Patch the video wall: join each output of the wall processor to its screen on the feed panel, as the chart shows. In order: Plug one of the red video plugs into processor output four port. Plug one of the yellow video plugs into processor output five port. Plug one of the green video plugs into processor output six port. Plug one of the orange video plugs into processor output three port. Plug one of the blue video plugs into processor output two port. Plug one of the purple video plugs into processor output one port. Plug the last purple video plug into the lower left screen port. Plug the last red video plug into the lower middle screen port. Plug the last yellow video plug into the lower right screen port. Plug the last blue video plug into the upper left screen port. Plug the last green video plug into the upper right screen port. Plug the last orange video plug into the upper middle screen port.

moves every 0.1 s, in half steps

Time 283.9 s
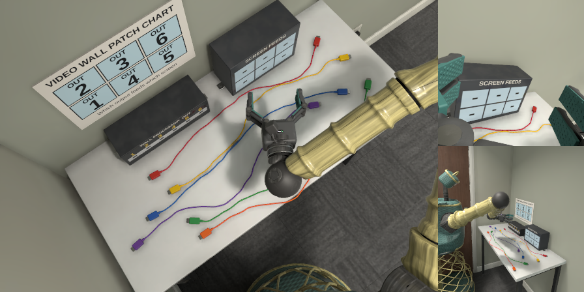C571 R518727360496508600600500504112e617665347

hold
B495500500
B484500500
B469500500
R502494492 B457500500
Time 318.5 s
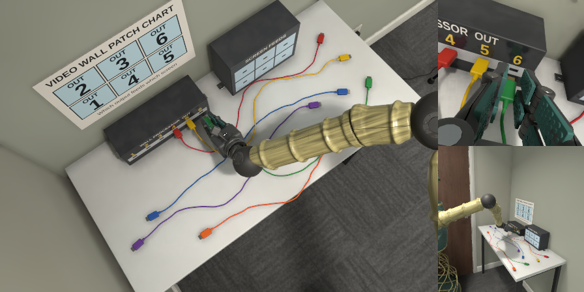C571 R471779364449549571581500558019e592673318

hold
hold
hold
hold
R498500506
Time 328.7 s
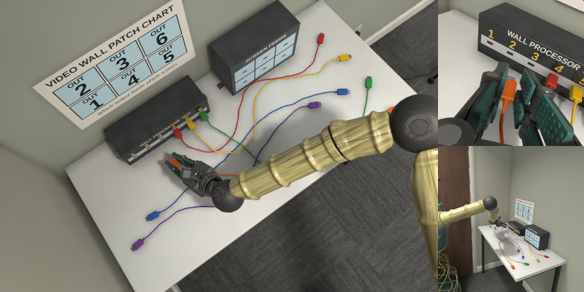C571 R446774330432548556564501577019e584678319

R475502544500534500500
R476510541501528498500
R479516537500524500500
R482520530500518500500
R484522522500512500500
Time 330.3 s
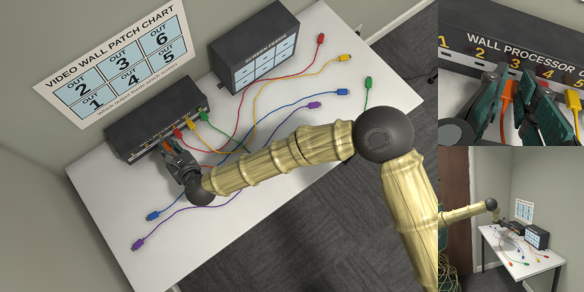C571 R438779344449549571581500559019e567683315

R494500506
R494500506
R496500507
R496500507
R494500511
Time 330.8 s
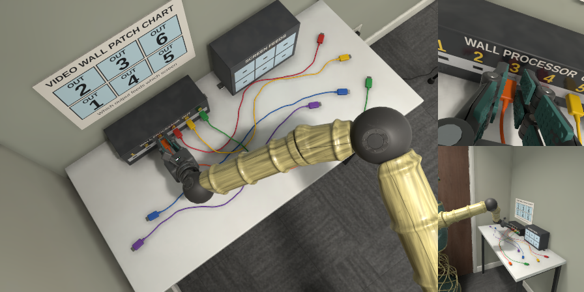C571 R437780346449549570581500559019e566684315

R491500514501500503500
R488502517503500503500
R487502521507500504500
R487502521
R488502517505500504500
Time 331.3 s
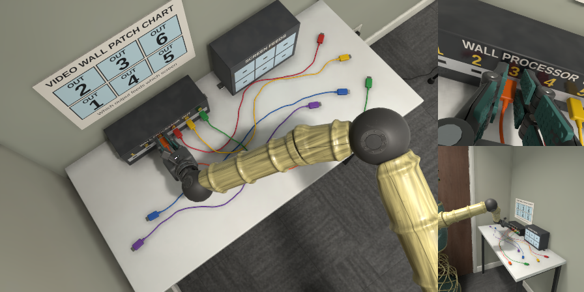C571 R436780347448548571581500559019e565685315

R491502516
R495500509502500501500
R502498501498500499500
R503500497
R503500497
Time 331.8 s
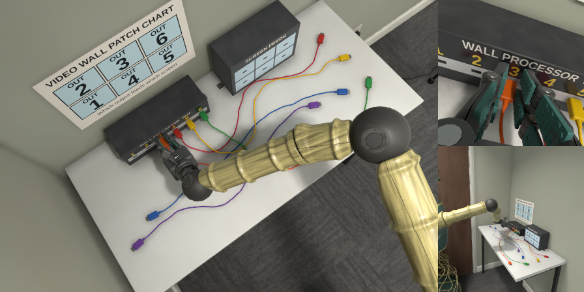C571 R436780347448549570581501559019e566685316

hold
hold
R500500500498500499512
hold
R500498500
R501494496
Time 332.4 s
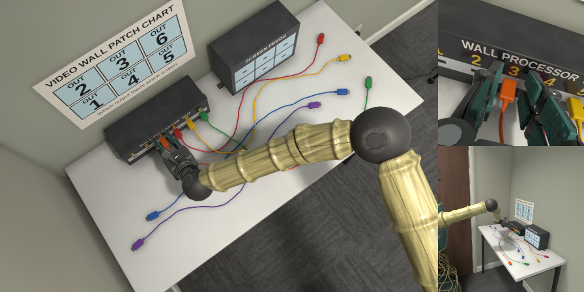C571 R436780347448549570581501559031e566685316

R504490493
R508488490501498498500
R512480483501494498500e514476496
R514472477500492500515e522470497
R512470468500486500500
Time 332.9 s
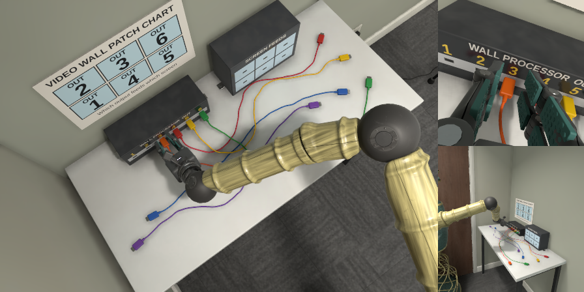C571 R438775344446549568579501562031e570680315

R510476463501480498500
R504482463501476498500
R498490461499470497500
R492498460499466496500
R490502459499464496500
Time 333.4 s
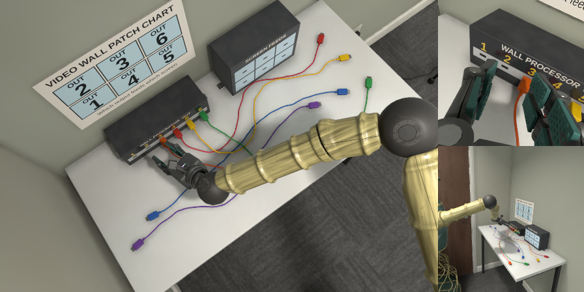C571 R439771334434551555564499577046e578676316

R490504459499464497500
R490502461499464497500
R490502461499462497500
R488504458499462496500
R490504459499464496500
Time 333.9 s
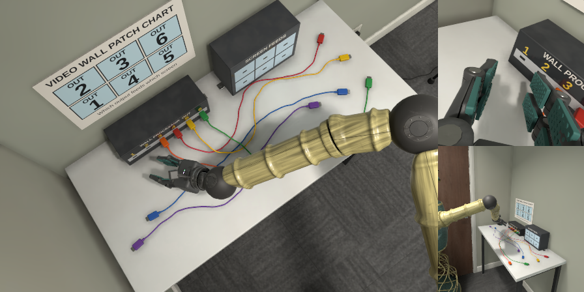C571 R436772322420554527531498595046e583676317

R490504461499464497500
R490504461499464497500
R490504461499464497500
R490504459499464496500
R490504459499464496500
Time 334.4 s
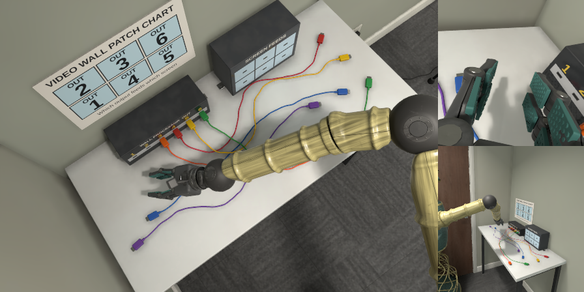C571 R433773311417556499498498600046e582675317

R490502459499462497500
R492506460499464497500
R492508460499466496500
R493512458499468496500
R493514462499472497500
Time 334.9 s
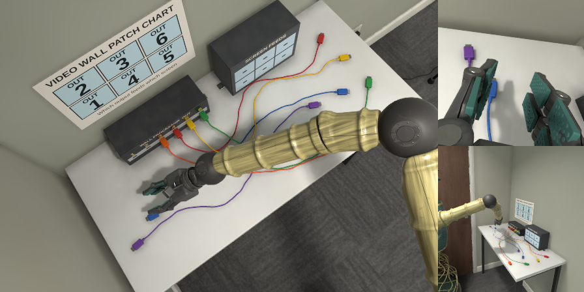C571 R431775300424559473466499594046e576675315

R495516469498478499500e486522504
R497512478500486500500e491518503
R499510485501492498500e493510502
R499504491e496504501
Re497504501
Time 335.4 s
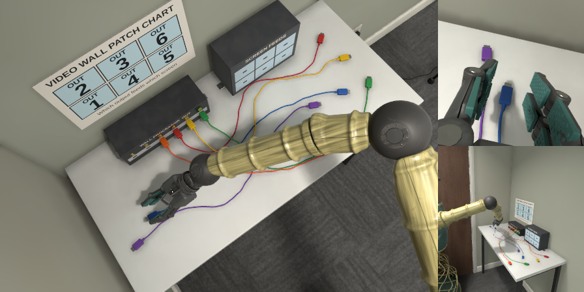C571 R430778294428559463454500589046e573679316

hold
hold
R498504499499500504481
R497510501498500508500
R497522503494498511500
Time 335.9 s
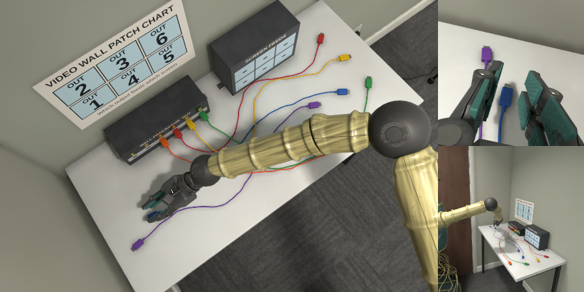C571 R430779294427557463455500589027e575683318

R496530501494498513500
R496534501494498511500
R496530501497498510500
R496524499498500508500
R499520497
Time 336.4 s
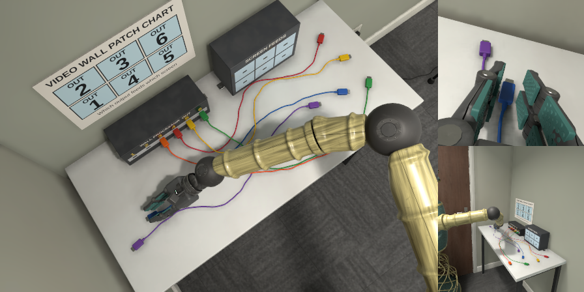C571 R429787294423549459453499588027e579701324

R498512499
R498506499
hold
R500502500500500500473
hold
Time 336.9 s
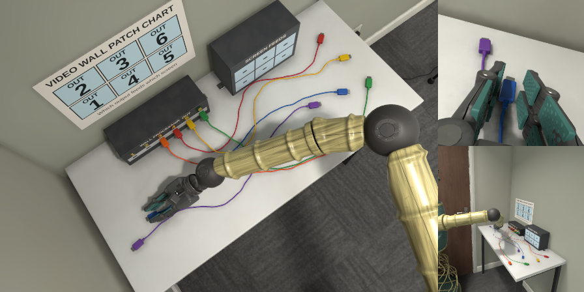C571 R429789294422548459453500588027e579703325

hold
hold
hold
hold
R499496502
R499488504501502498500
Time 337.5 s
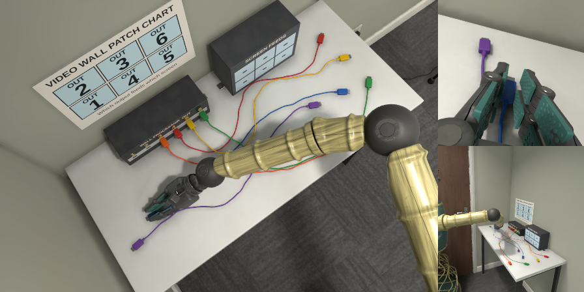C571 R429788295422548459453500588019e579703325

R498476506500504500500
R499468508500508500500
R501466515500514500500
R500466519500518500500
R501474521500524500500
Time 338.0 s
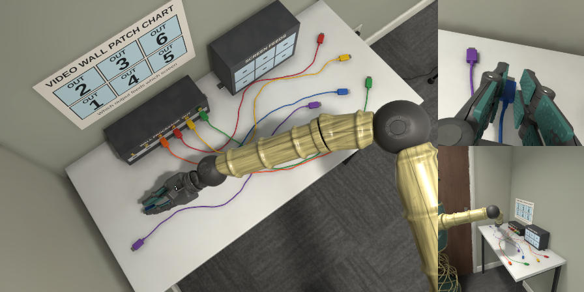C571 R428780299418548469465500593019e581696324

R501484523500530500500
R501488530500536500500
R501492530500536500500
R501494530500536500500
R501494530500538500500
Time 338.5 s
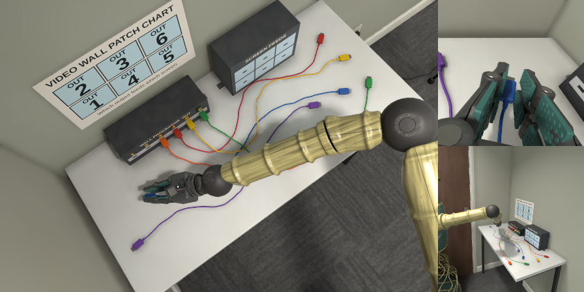C571 R429778307413548497497500600019e585694324

R501492528500538500500
R501492528500536500500
R501494528500536500500
R501494530500536500500
R503494530500538500500
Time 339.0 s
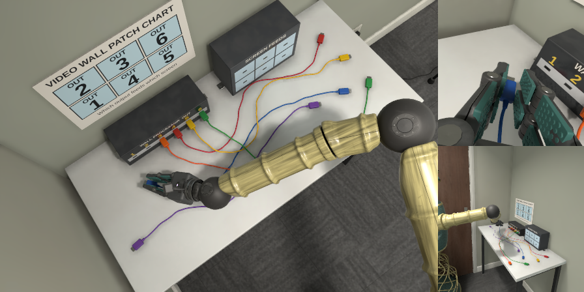C571 R429776315417549526531500595019e583695324

R503494530500538500500
R503494528500538500500
R501492528502536501500
R501492528502536501500
R501494530500538500500
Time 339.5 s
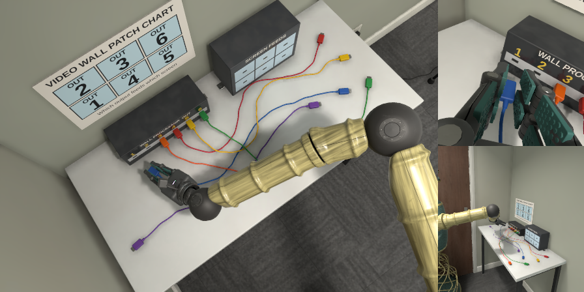C571 R431774323431548553561500579019e576695322

R501498530500536500500
R499504529500532500500e460500487
R495510528500526500500e460504487
R493516529500522500500
R491520527500516500500
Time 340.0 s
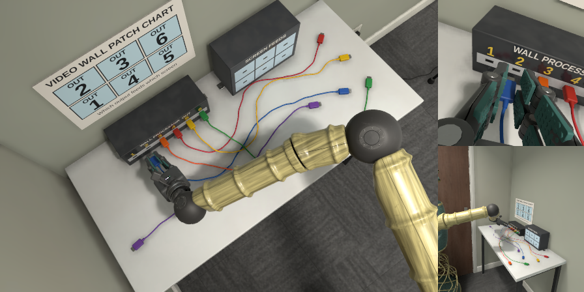C571 R430777331447549569579500561019e566696319

R490520524500510500500
R493514516500506500500
R495510509500504500500
hold
R500502500
